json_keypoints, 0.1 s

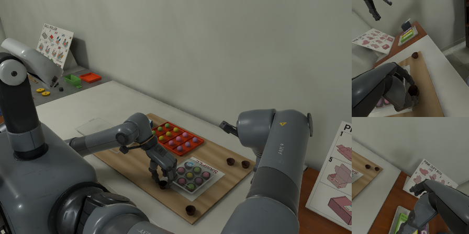R 481 -326 242, -1 0 -100, 99 -13 -1, 96, tips 17 -13 122, 29 106 123, 6 107 125, -18 107 121. L 438 33 34, 0 0 -100, -35 94 0, 16, tips 17 -23 124, 25 -67 125, 6 -44 74, -13 -41 66. Camera -87 -590 750, 60 63 -49, 72 -69 -1
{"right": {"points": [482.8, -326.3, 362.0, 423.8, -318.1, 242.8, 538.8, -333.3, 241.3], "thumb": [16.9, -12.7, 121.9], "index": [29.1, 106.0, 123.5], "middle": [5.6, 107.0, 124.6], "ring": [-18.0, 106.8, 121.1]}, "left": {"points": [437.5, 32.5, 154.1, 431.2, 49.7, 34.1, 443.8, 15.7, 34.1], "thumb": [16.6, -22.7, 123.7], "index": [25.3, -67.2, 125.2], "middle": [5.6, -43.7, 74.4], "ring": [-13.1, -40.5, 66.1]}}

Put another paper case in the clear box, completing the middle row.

{"right": {"points": [482.9, -326.2, 362.0, 423.8, -318.0, 242.8, 538.8, -333.2, 241.3]}, "left": {"points": [437.6, 33.4, 166.0, 433.9, 43.6, 46.0, 441.3, 23.7, 45.9], "thumb": [17.5, -24.7, 123.0], "index": [25.4, -63.9, 124.7], "middle": [5.6, -43.7, 71.4], "ring": [-13.1, -40.5, 64.2]}}
